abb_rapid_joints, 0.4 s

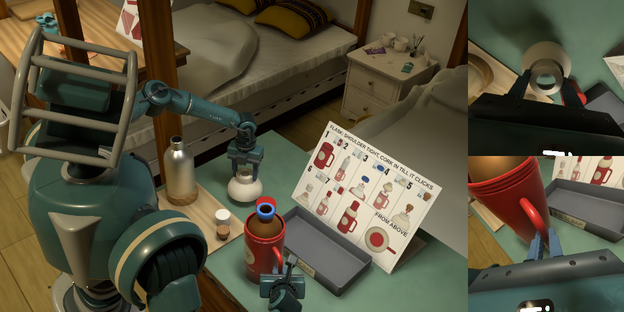R joints -16 38 -7 116 70 -41 -44, 405 -185 108, 58 64 -50, 75 -67 0, 12. L joints 88 17 -124 52 -67 62 60, 592 181 104, 0 -1 -100, 51 -86 0, 59. Torso joints 490. Base. Camera -194 -727 1156, 49 60 -63, 77 -63 0
T_ROB_R: MoveAbsJ [-16.0,37.6,-7.1,116.2,70.3,-41.0,-44.4], vmax, fine, tool0;
T_ROB_R: g_MoveTo 12.4;
T_ROB_L: MoveAbsJ [88.3,16.5,-124.3,51.7,-67.5,62.4,60.3], vmax, fine, tool0;
T_ROB_L: g_MoveTo 59.0;
Set_torso [490.3];
Set_base [0.0,0.0,0.0];

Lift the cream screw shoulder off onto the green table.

T_ROB_R: MoveAbsJ [-16.0,37.5,-7.2,116.1,69.9,-41.0,-44.5], vmax, fine, tool0;
T_ROB_R: g_MoveTo 0.0;
T_ROB_L: MoveAbsJ [83.6,14.8,-124.1,47.2,-68.5,59.5,56.7], vmax, fine, tool0;
T_ROB_L: g_MoveTo 49.0;
Set_base [0.0,0.1,0.0];
